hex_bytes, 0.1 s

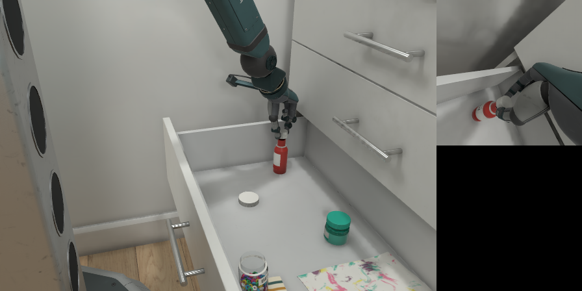R 157 438 913, 3 100 -4, 70 0 72, 11, tips 15 28 124, 15 64 125, 7 45 63. Camera 554, -1 46 89, 100 1 0

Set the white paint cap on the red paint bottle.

8027F080F800800800FFF800800800800800800800800800
